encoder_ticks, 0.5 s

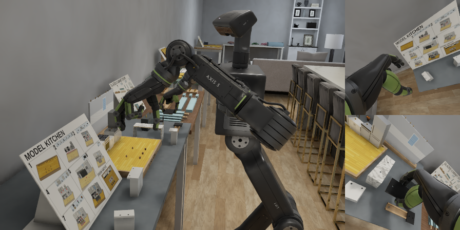R joints 74 105 -86 132 61 -46 40, 355 -403 116, 4 0 -100, 100 -1 4, 46, tips 15 16 124, 24 76 125, 7 76 125, -10 43 56, -22 42 51. L joints 95 109 -58 116 93 -89 18, 298 498 318, -1 0 -100, -98 -17 0, 73, tips 15 -3 125, 24 -91 126, 7 -91 125, -10 -40 66, -21 -39 60. Torso joints 455. Base. Camera 90 1333 598, 13 -95 -28, -99 -15 4
2893,3243,1069,3549,2740,1525,2506,46,15,16,124,24,76,125,7,76,125,-10,43,56,-22,42,51,3133,3283,1384,3369,3109,1038,2254,73,15,-3,125,24,-91,126,7,-91,125,-10,-40,66,-21,-39,60,455,0,0,2048

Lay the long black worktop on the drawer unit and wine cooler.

2911,2913,1088,3556,2578,1285,2799,31,16,27,122,23,71,125,6,71,124,-11,43,56,-21,42,51,3132,3289,1375,3374,3108,1048,2254,73,15,-3,125,24,-91,126,6,-91,125,-10,-40,66,-21,-39,60,459,0,0,2048
